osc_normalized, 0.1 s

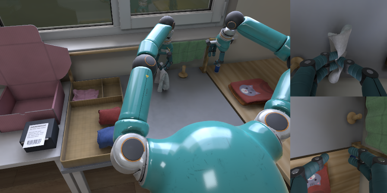R 584 -269 201, 34 -1 -94, 94 -2 34, 39, tips 0 -29 146, 12 28 147, -12 27 147. L 647 -17 137, 0 4 -100, 0 100 4, 0, tips 0 6 143, 12 -7 145, -12 -7 146. Base. Camera -226 253 721, 74 -15 -65, -20 -98 0

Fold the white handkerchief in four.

[0.000, 0.000, 0.000, 0.000, 0.000, 0.000, 0.38, 0.000, 0.000, 0.000, 0.000, 0.000, 0.000, 0.000, 0.000, 0.000, 0.005, -0.001, -0.031, 0.019, 0.000, 0.000, 1.00, 0.000, 0.000, 0.000, 0.000, 0.000, 0.000, 0.000, 0.000, 0.000, 0.000, 0.000, 0.000]
